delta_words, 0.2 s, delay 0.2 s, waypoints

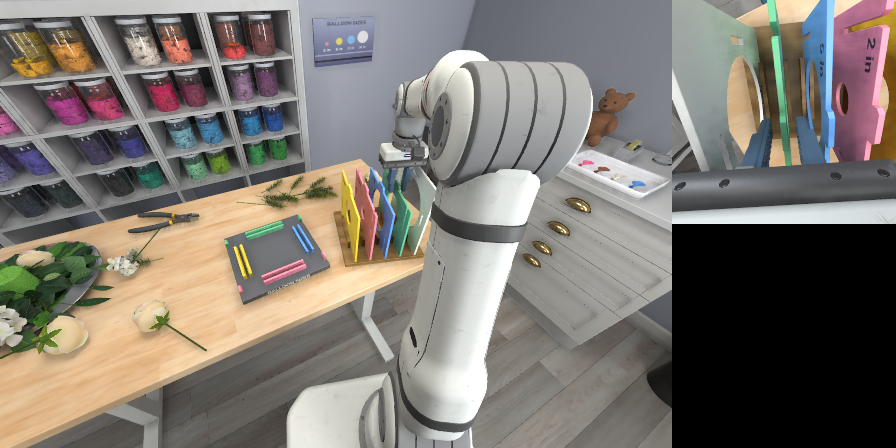R 168 401 576, 0 100 0, -99 0 -14, 25. Camera 580, 0 69 73, 100 0 0

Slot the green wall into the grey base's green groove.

R down 2 near 1 ccw 1 close 25
